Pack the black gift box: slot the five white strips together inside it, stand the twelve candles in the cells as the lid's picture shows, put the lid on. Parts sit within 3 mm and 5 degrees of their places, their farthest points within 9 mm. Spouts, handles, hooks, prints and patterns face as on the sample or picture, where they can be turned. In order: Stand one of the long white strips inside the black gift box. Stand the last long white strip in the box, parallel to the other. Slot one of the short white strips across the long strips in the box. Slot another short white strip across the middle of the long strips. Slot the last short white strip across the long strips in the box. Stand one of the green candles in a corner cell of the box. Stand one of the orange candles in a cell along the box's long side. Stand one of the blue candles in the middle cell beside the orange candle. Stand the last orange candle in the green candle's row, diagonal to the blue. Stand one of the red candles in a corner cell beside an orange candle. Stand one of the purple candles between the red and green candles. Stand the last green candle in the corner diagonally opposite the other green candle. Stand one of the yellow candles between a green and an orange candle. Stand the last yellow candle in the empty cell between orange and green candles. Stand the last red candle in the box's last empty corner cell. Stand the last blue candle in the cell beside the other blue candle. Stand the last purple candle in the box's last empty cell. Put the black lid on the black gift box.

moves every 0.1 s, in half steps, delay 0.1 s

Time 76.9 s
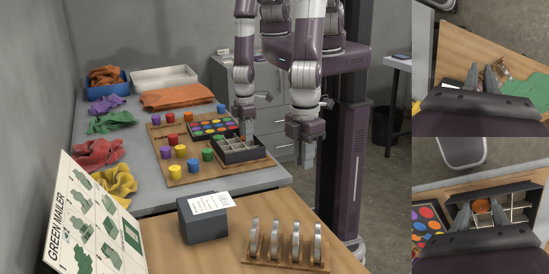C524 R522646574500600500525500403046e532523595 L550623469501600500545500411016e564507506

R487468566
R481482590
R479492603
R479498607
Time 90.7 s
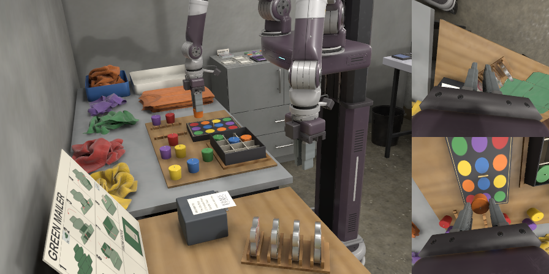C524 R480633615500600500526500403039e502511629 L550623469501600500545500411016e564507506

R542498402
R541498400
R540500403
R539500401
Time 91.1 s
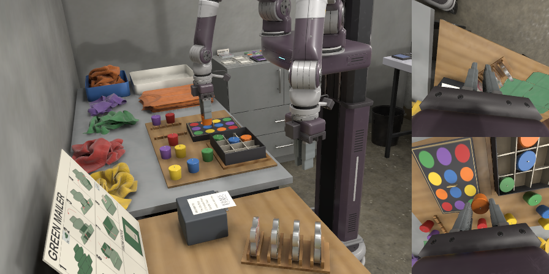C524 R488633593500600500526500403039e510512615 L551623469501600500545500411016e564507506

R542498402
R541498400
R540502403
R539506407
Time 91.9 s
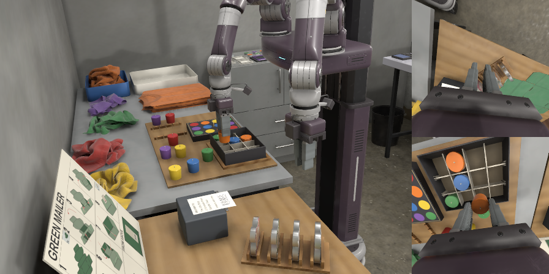C524 R502635557500600500526500403039e524524596 L551623469501600500545500411016e564507506

hold
hold
hold
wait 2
R501512502
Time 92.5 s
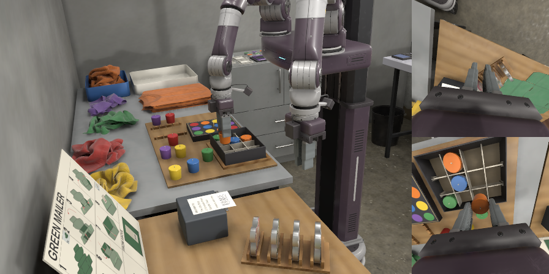C524 R502635556500600499526499403039e525524596 L551623469501600500545500411016e564507506

R501528502
R501536502
R501534502
R501532502
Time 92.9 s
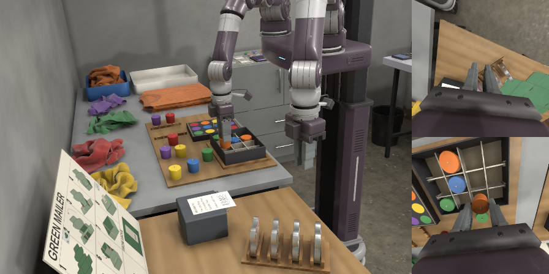C524 R502640556500600500526500403039e524529595 L551623469501600500545500411016e564507506

R501530502
R501522504
R501514504
hold
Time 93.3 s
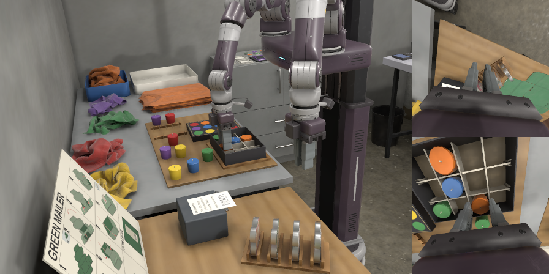C524 R502647556500600500526500403039e524535594 L551623469501600500545500411016e564507506

R501500502
hold
hold
R501498502500500500510
R501498502500500500507
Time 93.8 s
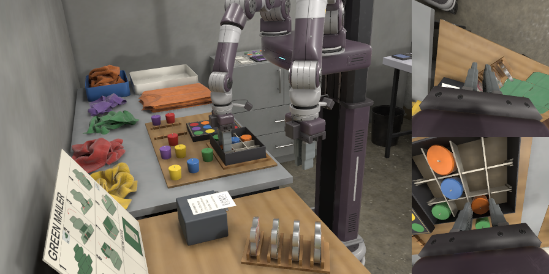C524 R502648556500600500526500403039e524536594 L551623469501600500545500411016e564507506

hold
hold
hold
hold
R503478501
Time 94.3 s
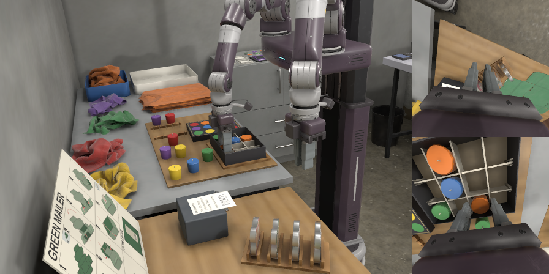C524 R502648556500600500526500403046e524536594 L551623469501600500545500411016e564507506

R498458507
R484458531
R464466560
R450480581
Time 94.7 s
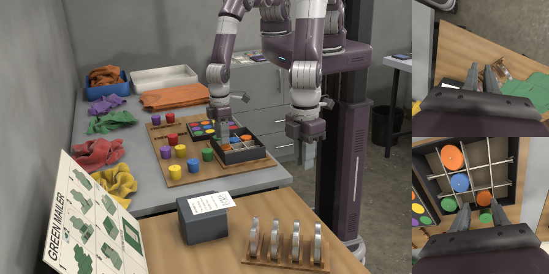C524 R499641560500600499526499403046e523529596 L551623469501600500545500411016e564507506

R444492592
R442498593
R442500593e450484543 Le500502500
R443500595
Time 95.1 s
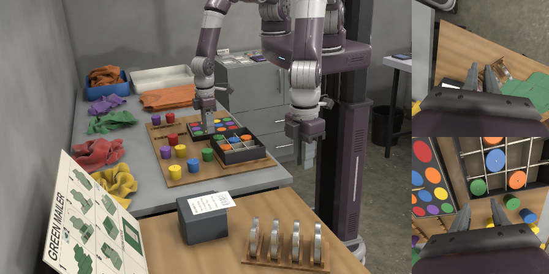C524 R487639579500600499526499403046e513523605 L550623470501600500545500411016e564507506

R443500595
R441500595
R440500594
R441500595
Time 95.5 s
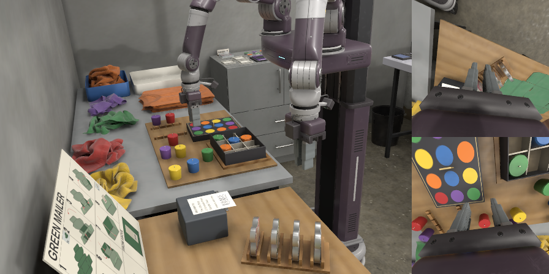C524 R474639599500600499526499403046e502521617 L551623469501600500545500411016e564507506

R441500595
R443500595501500502500
R442500593
R441500595
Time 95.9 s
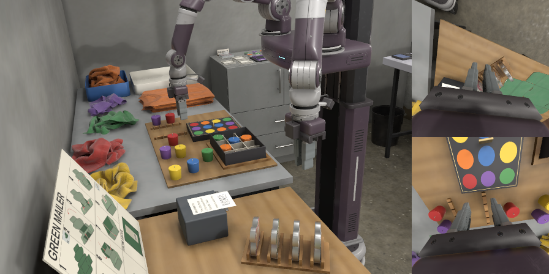C524 R461639619500600499526499403046e494521631 L550623469501600500545500411016e564507506

R441500595
R443504595
R443506590
R452512574
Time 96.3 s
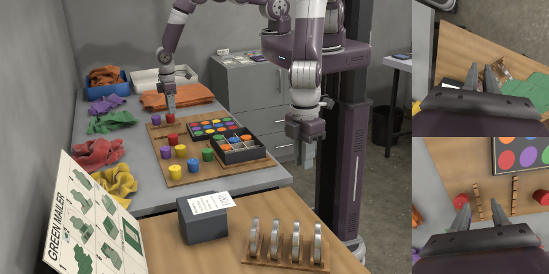C524 R448640639500600499526499403046e488525645 L551623469501600500545500411016e564507506

R466514554
R483508529
hold
hold
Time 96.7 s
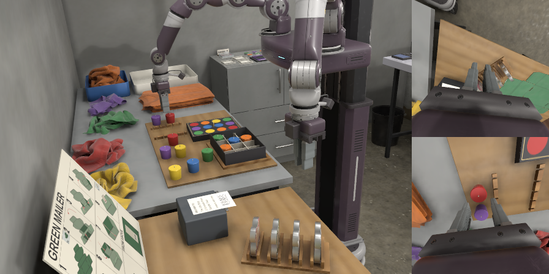C524 R442642649500600500526500403046e485530653 L550623470501600500545500411016e564507506

hold
hold
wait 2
R501516504500500500510
R501532504
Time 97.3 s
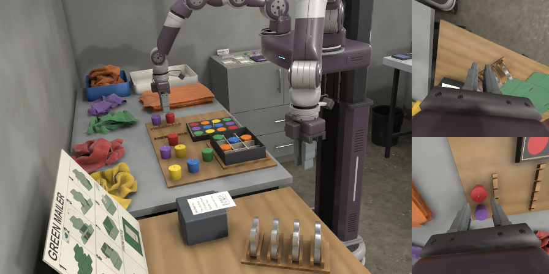C524 R442642649500600500526500403046e485530653 L550623469501600500545500411016e564507506

R501532502
R501524502498500501500
hold
R501502502
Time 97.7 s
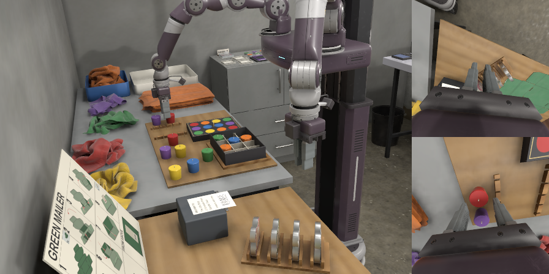C524 R442649649500600500526500403056e484536653 L550623469501600500545500411016e564507506

hold
hold
R503498501500500500460
R503498501500500500460
R501500502500500500460
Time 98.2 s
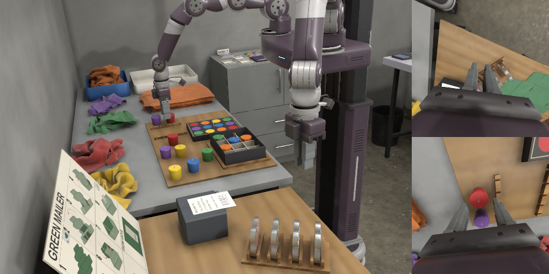C524 R442649649500600499526499403056e484537653 L551623469501600500545500411016e564507506

R501500504500500500490
R501496504500500500490
R501478502500500500490
R503458501
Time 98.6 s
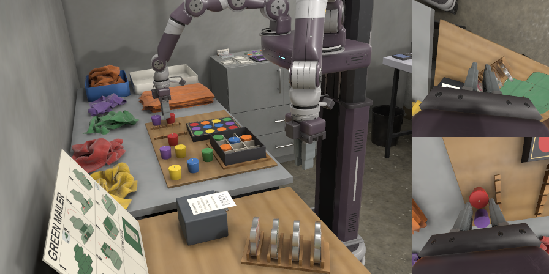C524 R442649649500600499526499403039e484537653 L551623469501600500545500411016e564507506

R511438494500494500500
R524428483500490500500
R547444460500486500500
R568468442499482498500
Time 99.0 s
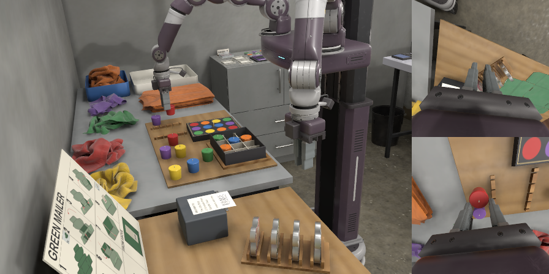C524 R444637647499600500529500404038e487525652 L550623470501600500545500411016e564507506

R578484432499478498500
R580494431499476498500
R580500431500476500500
R580500431500476500500
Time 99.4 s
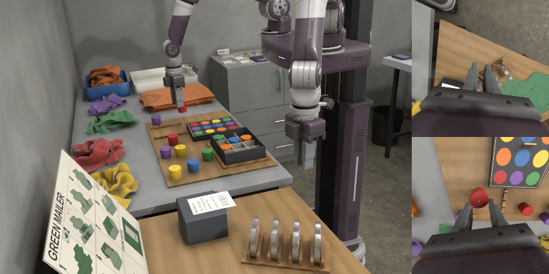C524 R460633633499600500544500410038e493515642 L551623469501600500545500411016e564507506

R580498431499474498500
R580498431499472498500
R580498431497472499500
R581500431497472499500
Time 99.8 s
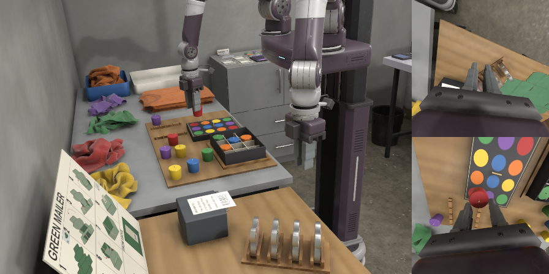C524 R476633617499600500560501420038e501511630 L551623469501600500545500411016e564507506

R580500431499474498500
R581500431499474498500
R581498429498476501500
R581498429498478501500
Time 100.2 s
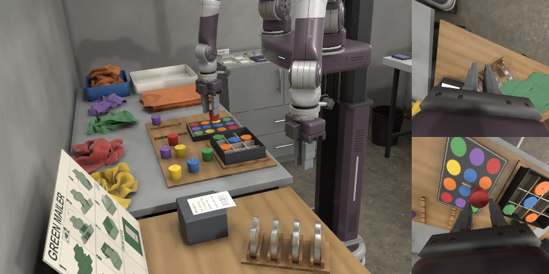C524 R494633602500600500575500434038e511510617 L551623469501600500545500411016e564507506

R580502431499480498500
R576506435499482498500
R563510446497486499500
R545510460497490499500
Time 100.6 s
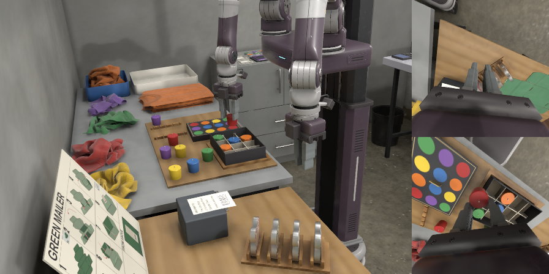C524 R510634587499600500584501446038e524510605 L551623469501600500545500411016e564507506

R525506481
hold
hold
hold
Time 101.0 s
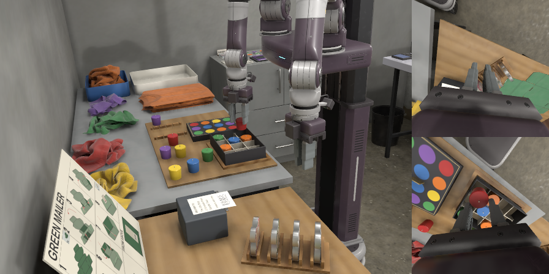C524 R516635581500600499587500450038e528512601 L551623469501600500545500411016e564507506

hold
hold
hold
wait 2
R502514499
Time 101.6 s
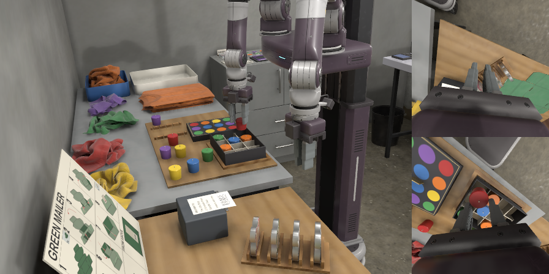C524 R516635581500600499587500450038e528512601 L551623469501600500545500411016e564507506

R502530499
R502538499500500500500
R501538502
R501530504
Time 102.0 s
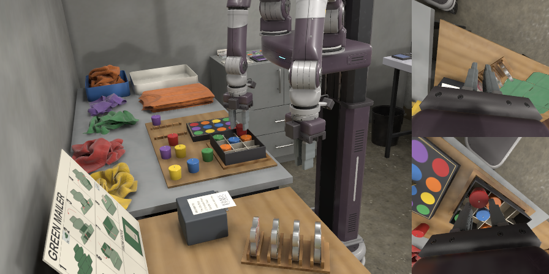C524 R517642581500600500587500450038e527517599 L551623469501600500545500411016e564507506

R501518504
hold
R501500502
hold
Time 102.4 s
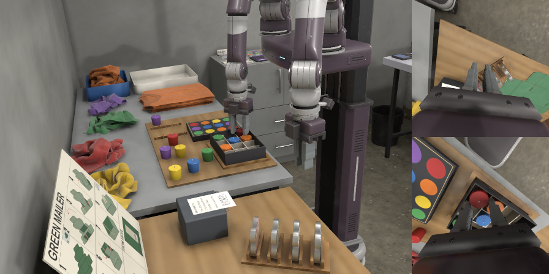C524 R516646581500600500587500450038e526522598 L551623469501600500545500411016e564507506

hold
R501498502500500500510
R503498501500500500504
hold
hold
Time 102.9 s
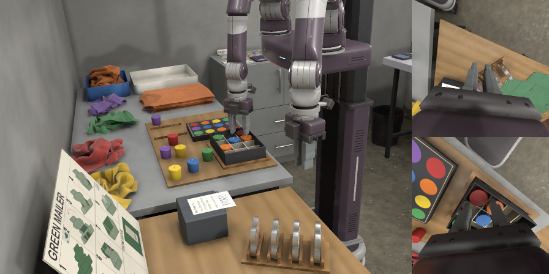C524 R517646581500600500587500450042e526522598 L551623469501600500545500411016e564507506

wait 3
R501480504
R496462506
R471464525
R445480547e455480529 Le500502500
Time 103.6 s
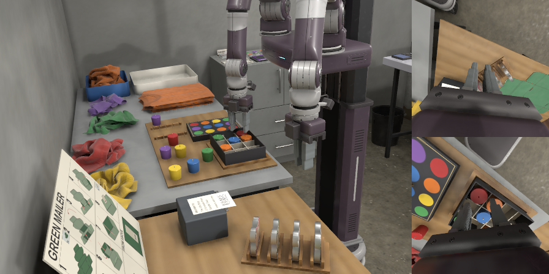C524 R516642581500600500587500450042e527518599 L551623469501600500545500411016e564507506

R428492560
R419498565
R417498566
R418498568
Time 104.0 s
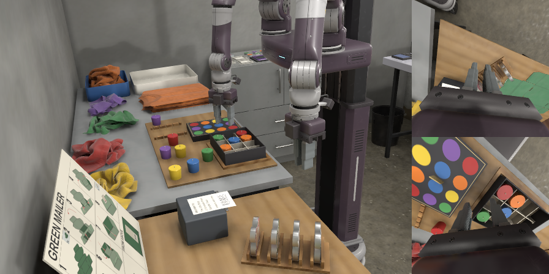C524 R501639592500600499587499450042e515515608 L550623469501600500545500411016e564507506

R416498568
R416500568
R416500568
R414498569
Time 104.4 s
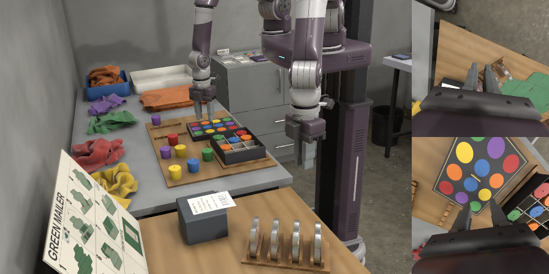C524 R483639607501600499587499450042e503517621 L551623469501600500545500411016e564507506

R416498568
R416500568
R416500568
R415498566
